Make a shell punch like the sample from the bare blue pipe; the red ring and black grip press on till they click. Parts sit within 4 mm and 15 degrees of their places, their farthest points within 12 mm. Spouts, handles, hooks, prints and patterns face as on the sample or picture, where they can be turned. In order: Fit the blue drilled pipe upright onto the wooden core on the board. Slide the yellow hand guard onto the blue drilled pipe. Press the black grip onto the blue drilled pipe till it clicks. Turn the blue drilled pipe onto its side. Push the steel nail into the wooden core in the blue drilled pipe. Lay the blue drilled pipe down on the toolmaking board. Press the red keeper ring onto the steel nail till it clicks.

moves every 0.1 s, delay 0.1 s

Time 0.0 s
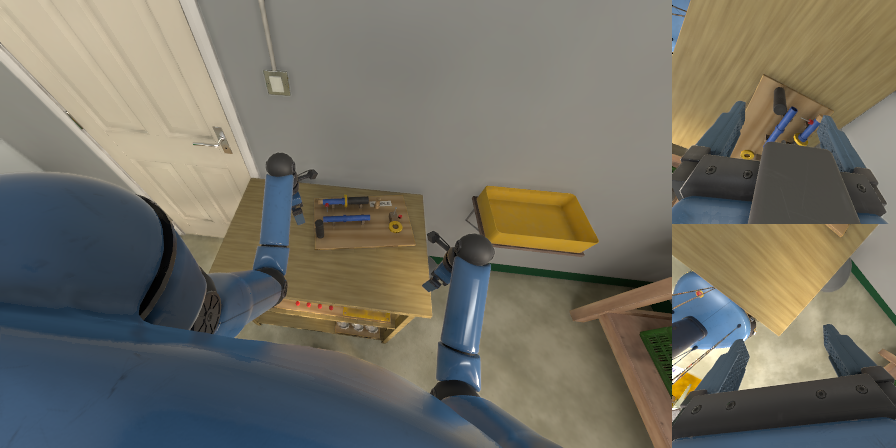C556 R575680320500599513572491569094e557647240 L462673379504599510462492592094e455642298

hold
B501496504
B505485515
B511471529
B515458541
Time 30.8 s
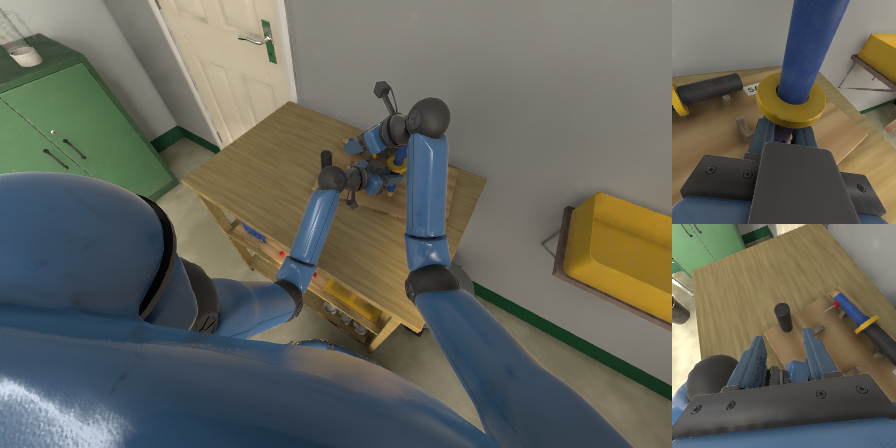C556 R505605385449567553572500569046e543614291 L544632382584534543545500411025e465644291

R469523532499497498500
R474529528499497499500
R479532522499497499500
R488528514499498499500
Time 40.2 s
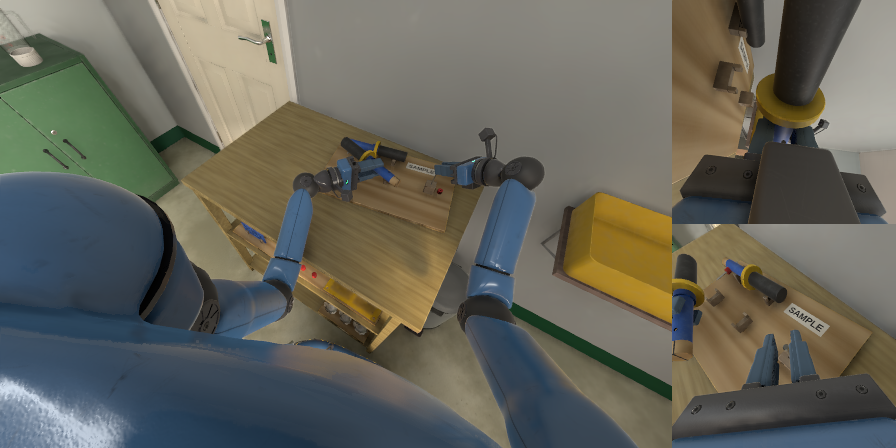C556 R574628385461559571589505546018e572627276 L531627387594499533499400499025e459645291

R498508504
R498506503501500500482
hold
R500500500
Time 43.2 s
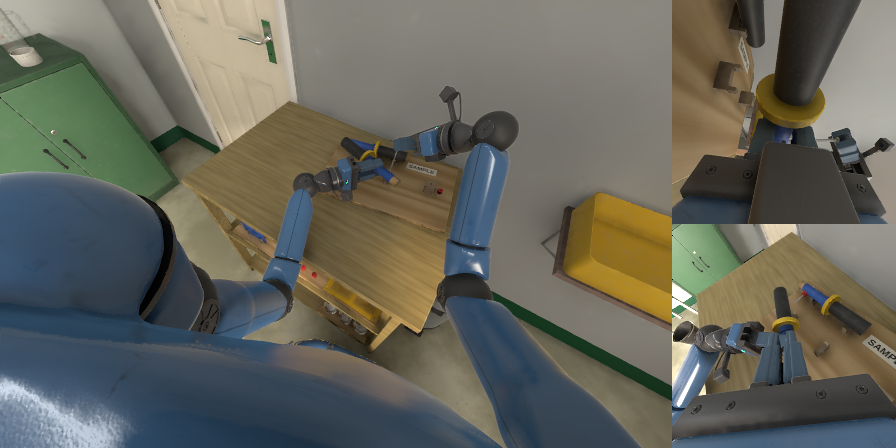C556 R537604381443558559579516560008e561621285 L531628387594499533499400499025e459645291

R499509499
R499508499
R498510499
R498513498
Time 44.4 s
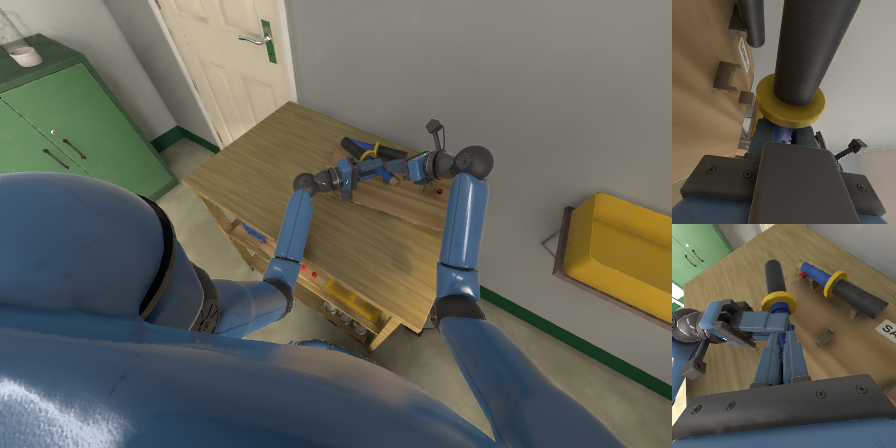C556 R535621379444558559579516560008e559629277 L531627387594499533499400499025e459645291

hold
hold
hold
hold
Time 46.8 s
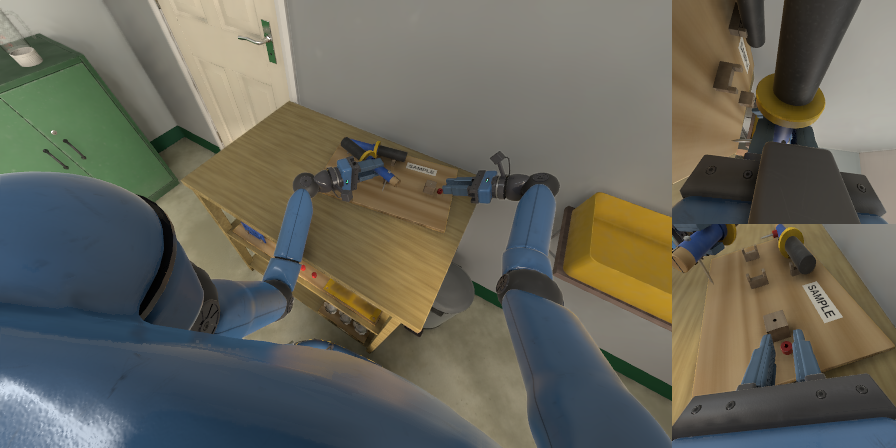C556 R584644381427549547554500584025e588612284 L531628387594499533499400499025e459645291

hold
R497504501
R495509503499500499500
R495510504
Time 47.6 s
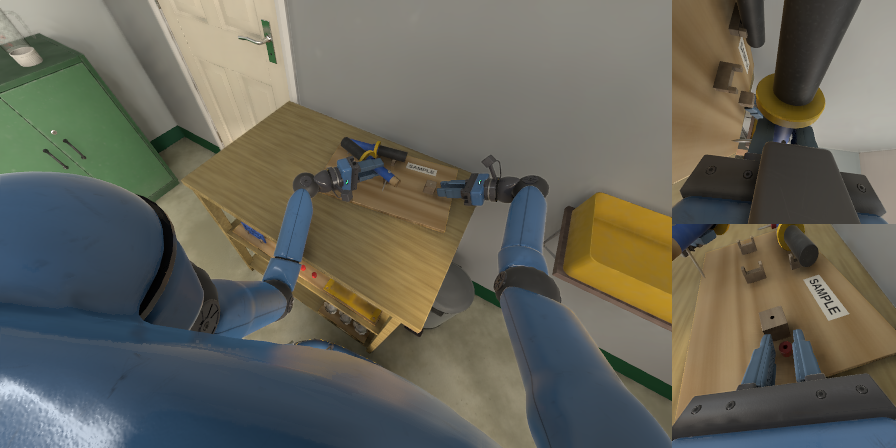C556 R581648383427550547554500584020e587611285 L531627387594499533499400499025e459645291

hold
hold
hold
hold
R501493499501500499500 L506501500495498503500
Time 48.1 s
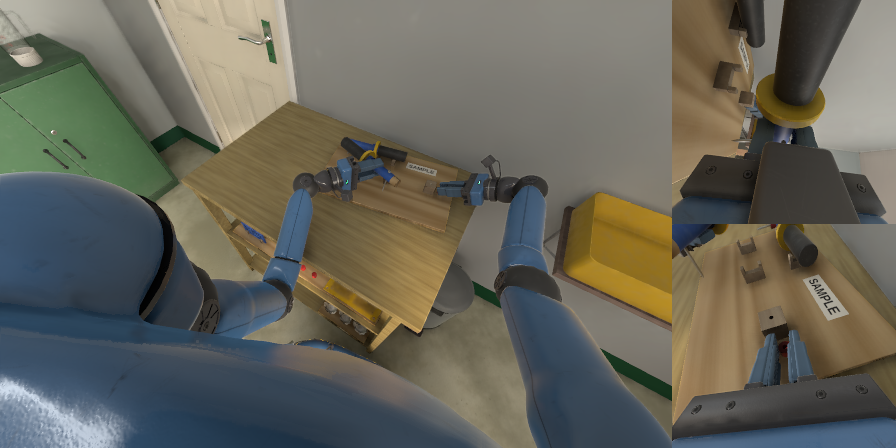C556 R581649383427550547554500584015e587611286 L531627387594499533499400499025e459645291

R502486497502498497500 L513503501489495507500
R504487491506493489500 L522505502483493512500
R506492485510487480500 L529507503478491516500
R502496480513483475500 L532508503475488518500
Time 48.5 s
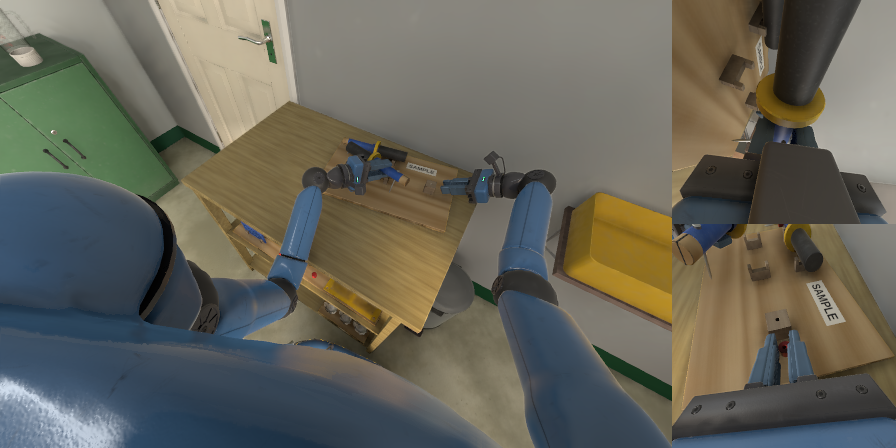C556 R583644381431556545547488587015e586613284 L539630388590519538512403520025e462644292

R496498478515482473500 L532509502473487519500
R491499478516481472500 L531510502473488519500
R488499480515481472500 L530511501473488519500
R487500482515482472500 L529512500473487519500
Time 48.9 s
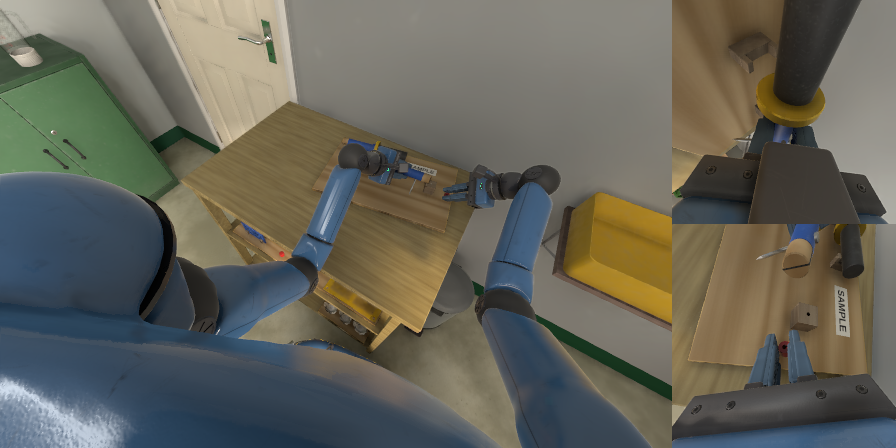C556 R580643370449574543504452587015e578625276 L555635389569563536531430565025e478634306

R486501483515481472500 L528512499474488518500
R485501484515481472500 L521512498478490515500
R484501485516481472500 L513511497484493511500
R483500486516482472500 L506509498492496506500
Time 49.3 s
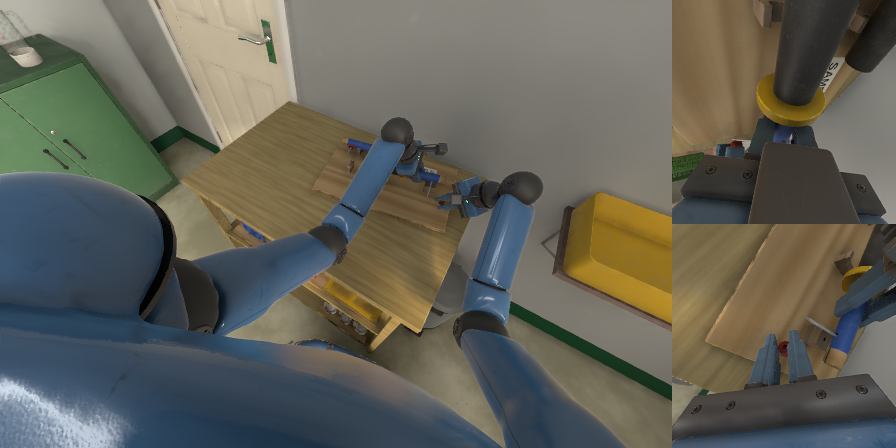C556 R573644363470581550456441568015e568635267 L564641388547586519532464588025e493619317

R483500487515482472500 L501507500498499502500
R483500487515482472500 L499506500
R484500488515482473500 L499506499500500500500
R487500491512485478500
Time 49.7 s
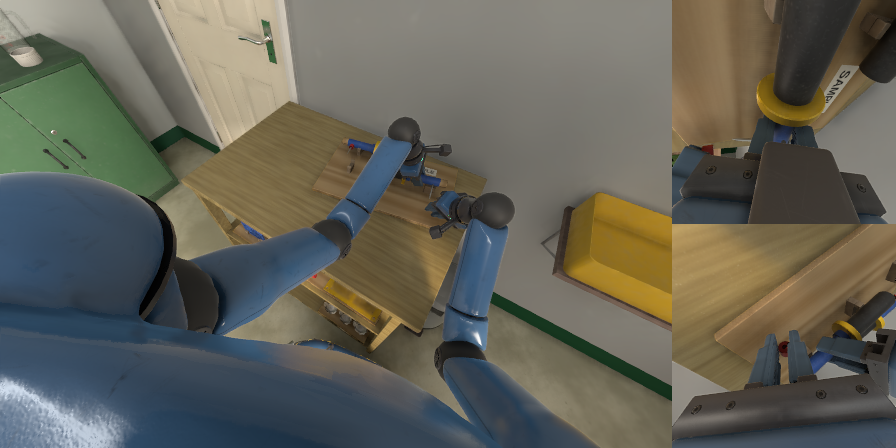C556 R566644357488576564418456538015e559643254 L565644388545588518531466589025e494619317

R490500494508490485500 L500501499499500500514
R494500497504495492500 L500501500
hold
R500500500
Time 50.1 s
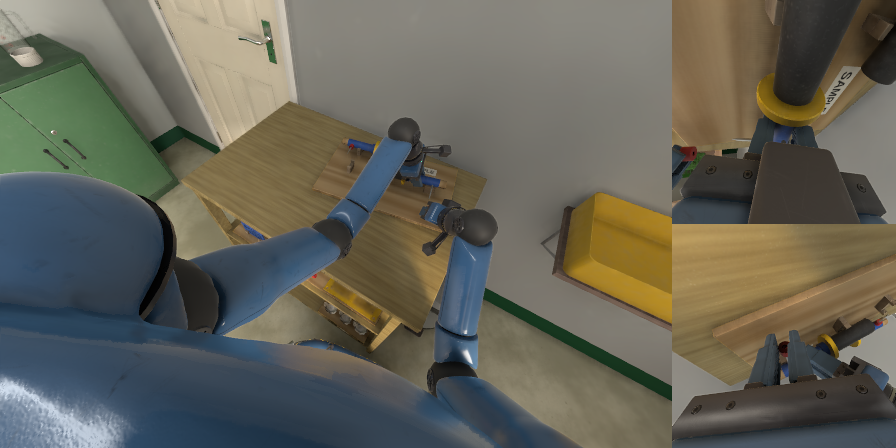C556 R563644356493572569409467526015e557645249 L565644388544588517532467589029e494618318

hold
hold
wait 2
R500496500 L496491498
R500492500 L491482496
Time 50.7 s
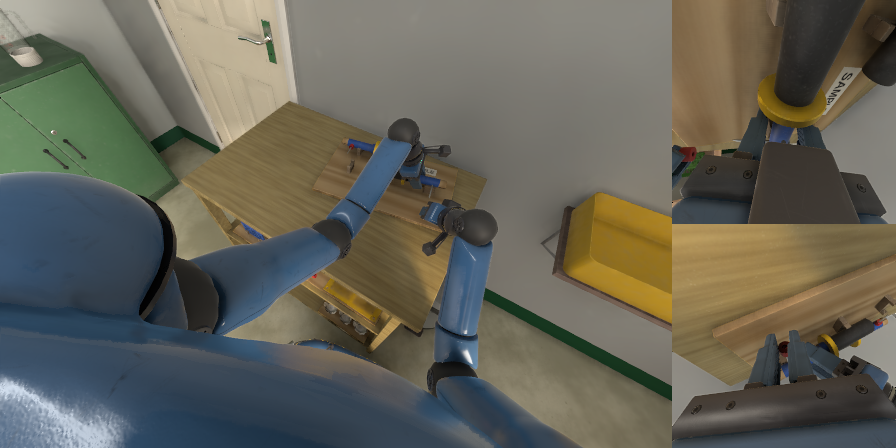C556 R564644356493573568410467526015e557645249 L565644388545588517532467589039e493619318

R500489500 L490476496
R500489501501500500500 L493475497499500499461
R501496503 L503479501497501499500
R502504505501500500500 L514486504495501499500
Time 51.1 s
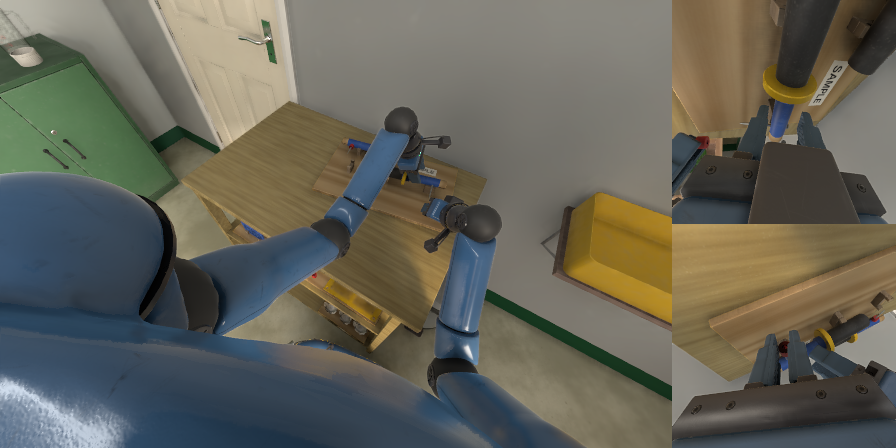C556 R564640356493572569410466526015e557644252 L562634387546588516531467589039e494617320

R503511508502500499500 L521493506494501499500
R504515510503501499500 L523498508494501499500
R504515512503501499500 L522503508495501499500
R504512512502500499500 L520507507495501499500
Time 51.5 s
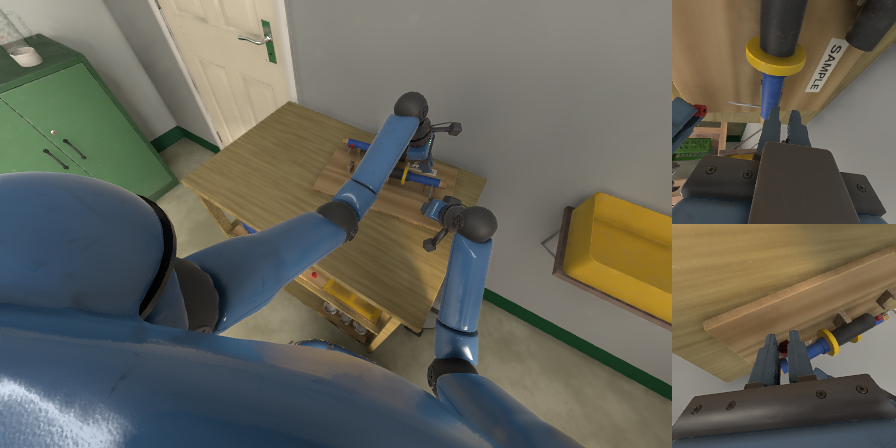C556 R565645360494570571409466526015e557644250 L570632390547588507533475591000e499605325

R503506510502500499500 L517512505495501499500
R503502508 L513516504495501499500
L508518502496501498500
L503516500497501498500
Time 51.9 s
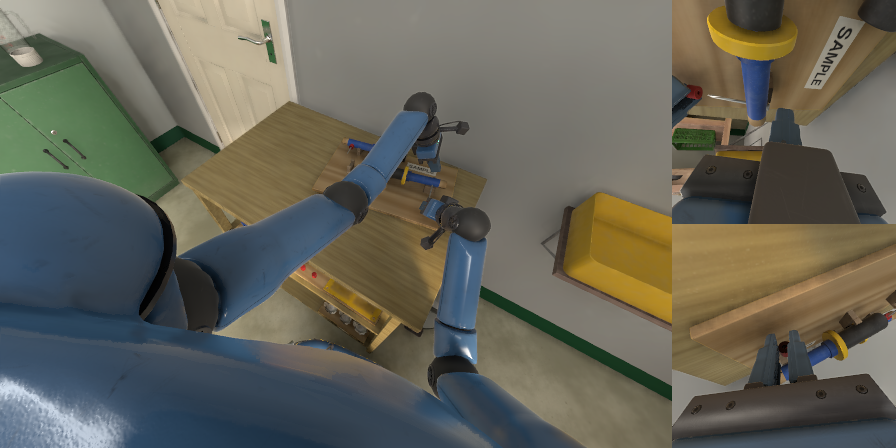C556 R566648364495568573409467525015e557644251 L577637392548588500534482592000e502598329

L499511496
L498504493499500500500
L498501494
hold
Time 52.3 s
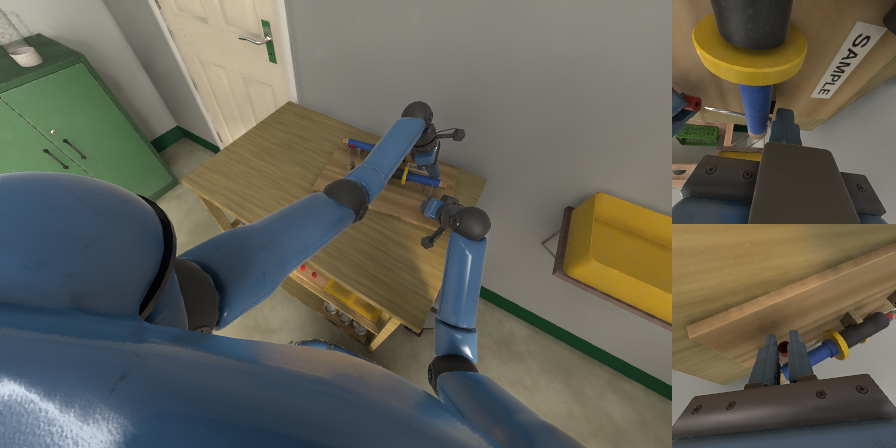C556 R566648364495568573409467525015e557644251 L578642390549587496534485593000e501599328

L500500500
hold
R500499501 L500500500501500500500
R500498503500500501500 L499500499502500499500
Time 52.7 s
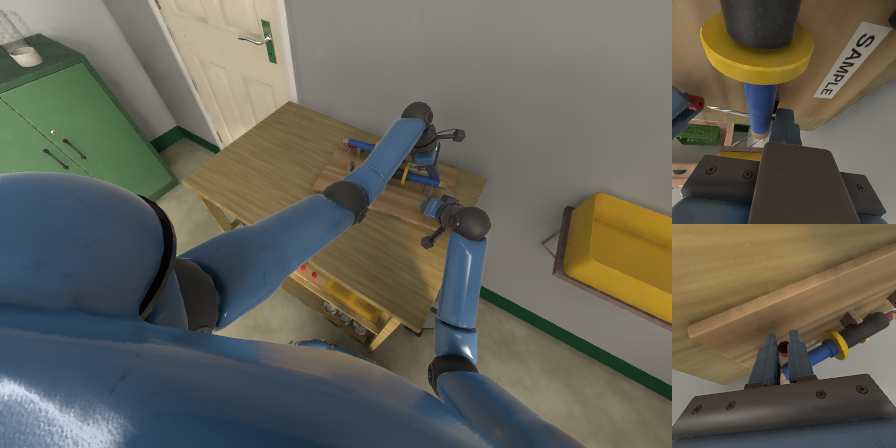C556 R566648364495569573409467525015e557644252 L577642390549587497534484593000e501599328

R501497505499501501500 L499499498503500499500
R502497506
R503498507
R504497510
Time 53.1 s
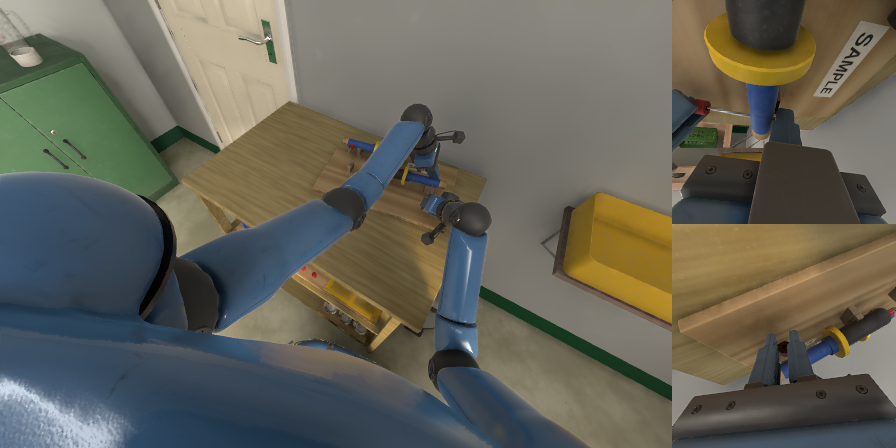C556 R567647367495569572410466526015e558642255 L577642390550587499534481592000e501602327

R505496513499500501500
R505496515
R506495517499500501500
R505495516498500500500
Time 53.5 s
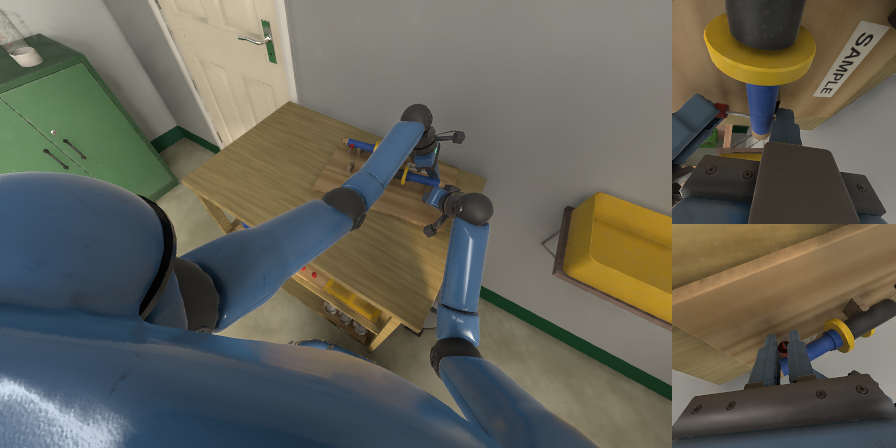C556 R569645373494570571410466527015e560639262 L577642390550587499534481592000e501602327

R504495514
R503496509500500500500 L500501498
R503496505501500500500 L499502496499501500500
R503496505502501500500 L499504492498501501500
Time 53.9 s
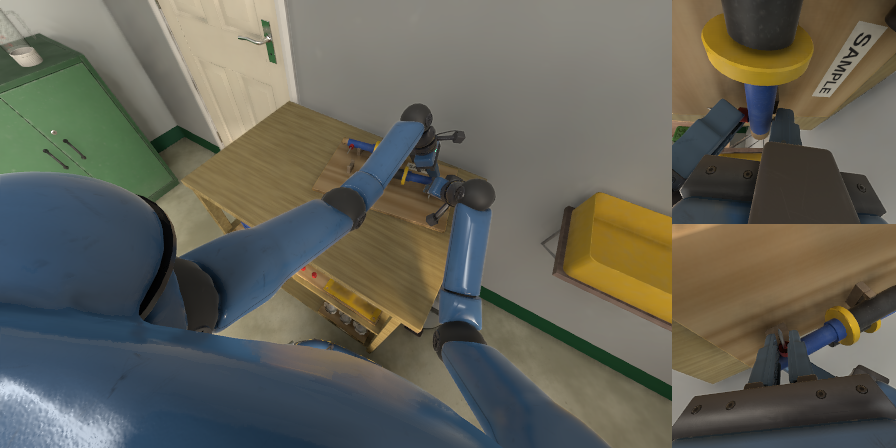C556 R571644377494572570410466527015e561637266 L577642390550587500534481592000e501602327

R504495507503501499500 L499505490497501501500
R504494508504501499500 L499507488497502502500
R505493510505502499500 L498508487496502502500
L498508487496502502500
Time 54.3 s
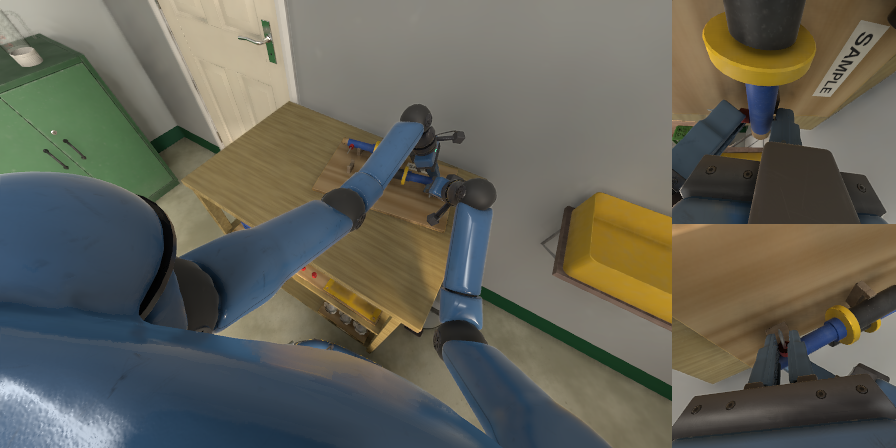C556 R571644378494571570410466527015e561636266 L577642390550587500534481592000e501602326

hold
hold
R503495507503501499500 L498505491497502502500
R502496505502500499500 L499503495498501501500
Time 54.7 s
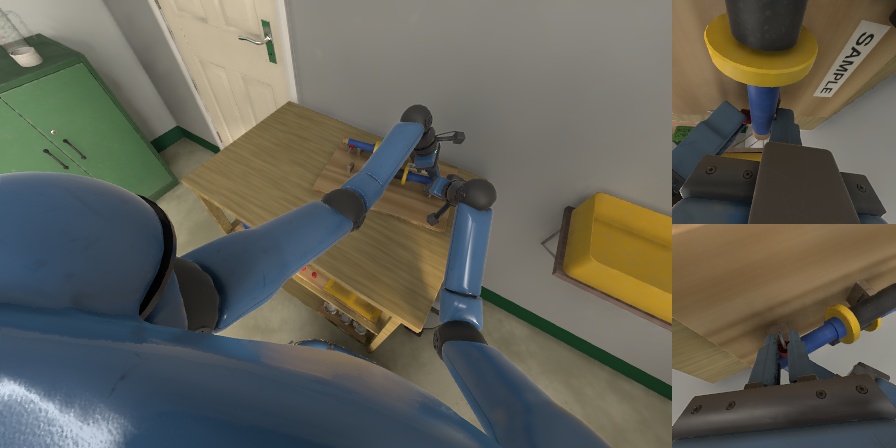C556 R571644378494571570410466528015e561636266 L577642390550587500534481592000e501603326

R501498503501500499500 L499501498499501501500
R499500501501500500513 L500500501500501500500
R499500500 L500499501
hold
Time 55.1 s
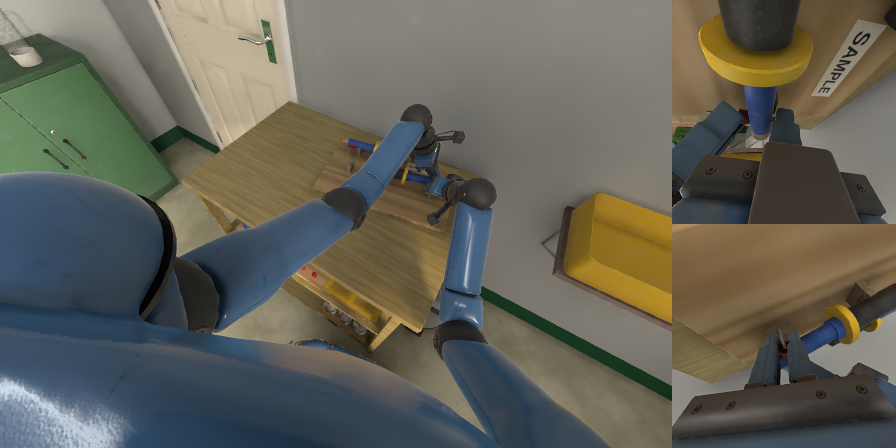C556 R571644378494571570410466527015e561636266 L578642390550586500534480592000e501602327

R500500499500500500500
hold
hold
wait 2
R500499499 L500498500
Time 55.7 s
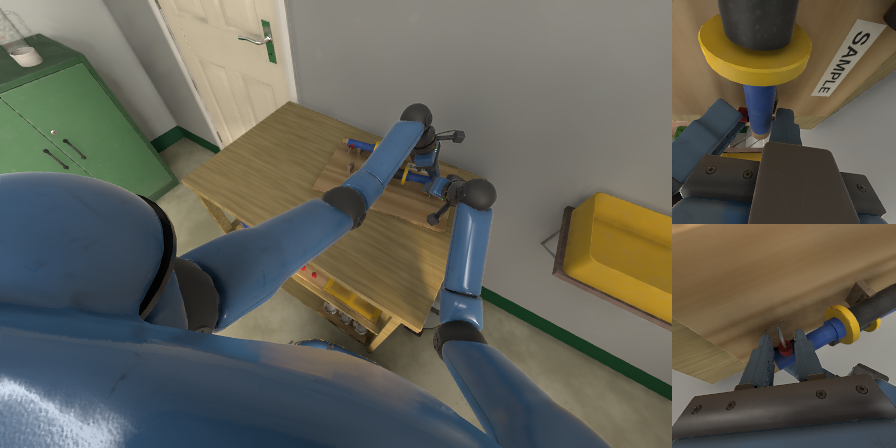C556 R571644378494571570410466527028e561636266 L577642390550587500534481592000e501602327

R500494494 L501490502
R501487486 L501481503
R502479477 L499471501
R502472470 L496464498500500500540
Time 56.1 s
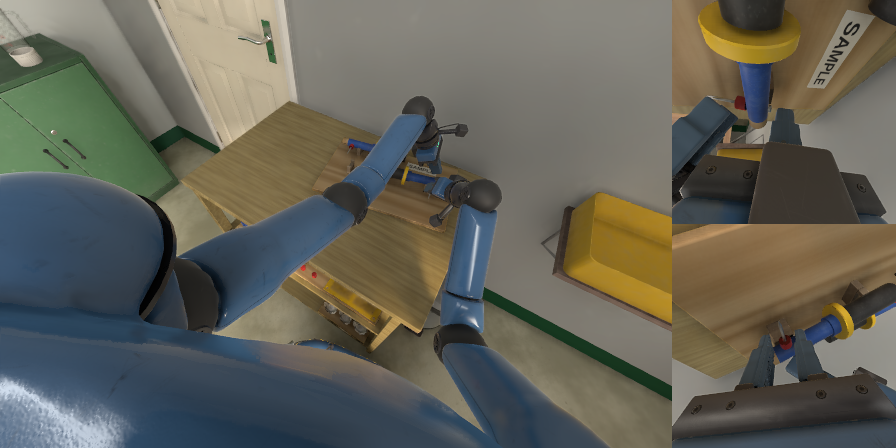C556 R572638372494571570410466527028e561638263 L578634391550587500534481592000e501599328

R503468468 L486462493500500500540
R502468471 L477463490500500500540
R501473481 L480470492500500500540
R501480491 L488478496499500501540
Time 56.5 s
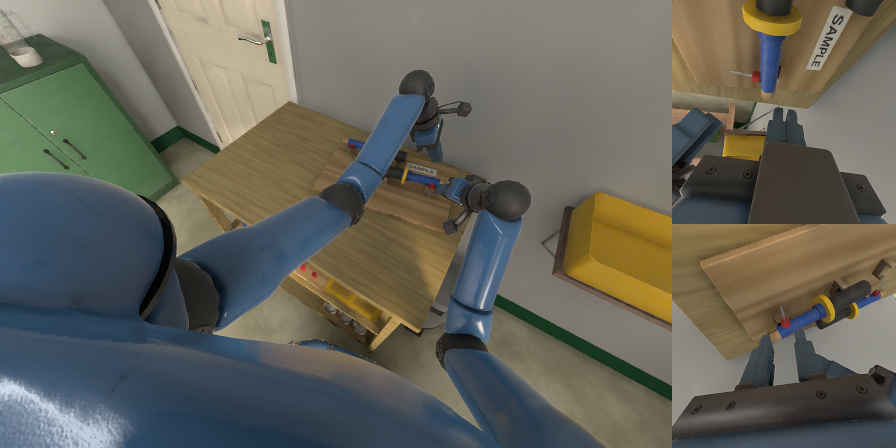C556 R573625360494571570410466527028e562638263 L570618388550586500534480592019e499601329

R501489497 L495490498499500501500
hold
L500500500
hold
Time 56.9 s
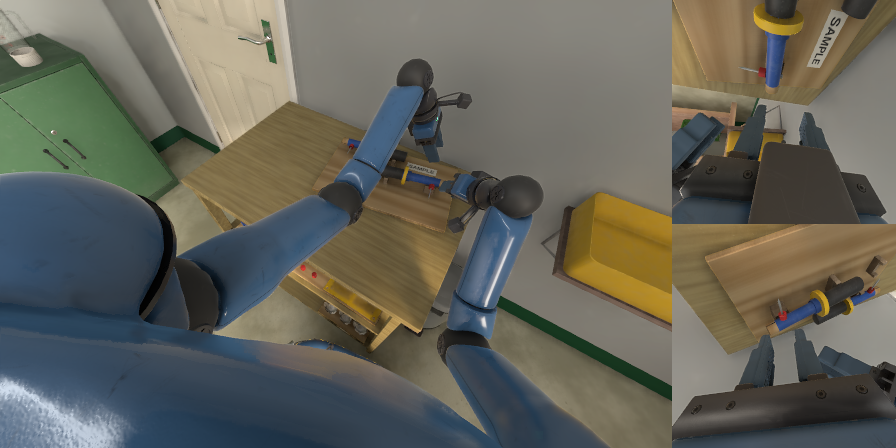C556 R573622359494571570410465527028e563638264 L569616387550587500534481592045e499600329

hold
hold
hold
hold
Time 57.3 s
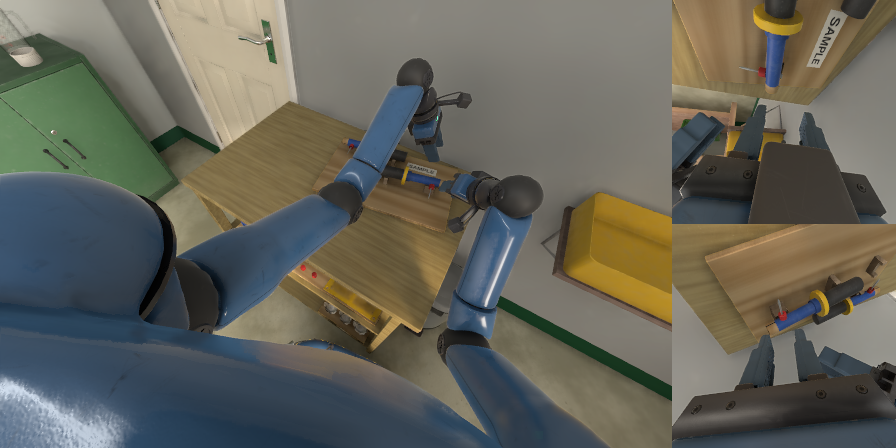C556 R573622359494571570410466527028e563638264 L569615388550587500534481592045e499600329

hold
hold
hold
hold
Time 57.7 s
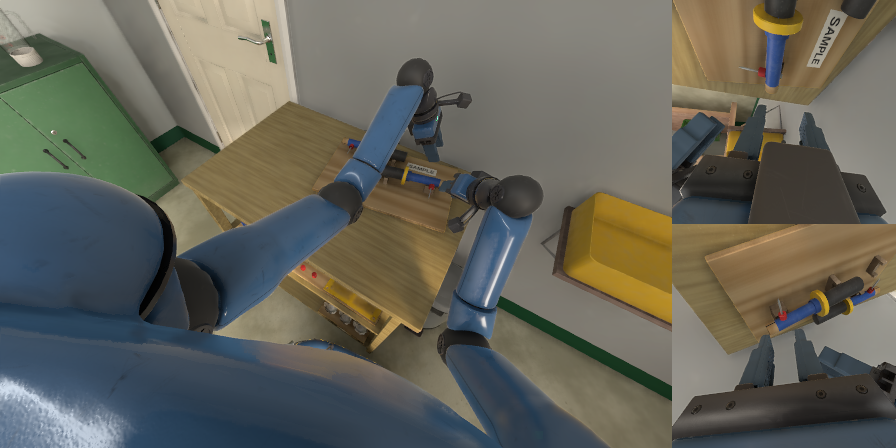C556 R573622359494571570410466527028e563638264 L569615388550587500534481592045e499600329

done
